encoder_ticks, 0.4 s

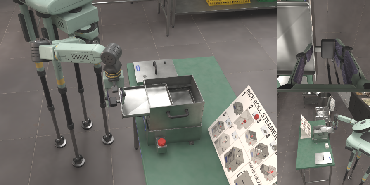R joints 78 113 -76 98 -65 100 63, 661 -192 211, 0 0 -100, -62 -79 0, 51. Torso joints 617. Base. Camera 1440 -833 1125, -53 54 -65, 72 69 -1
2933,3332,1183,3164,1310,3181,2770,51,617,0,0,2048

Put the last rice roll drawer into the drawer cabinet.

2825,3344,1153,3118,1313,3162,2823,42,617,0,0,2048
